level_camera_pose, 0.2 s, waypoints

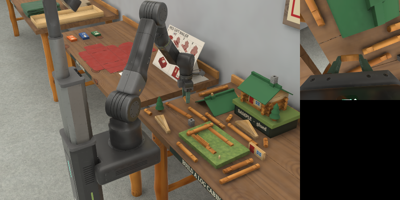R 154 988 1710, 0 100 0, 21 0 -98, 53. Base. Camera 1036, -2 50 87, 100 4 0
R538747678500600500521500402053 B500500500

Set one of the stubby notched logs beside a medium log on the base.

R538740665500600500526500403043
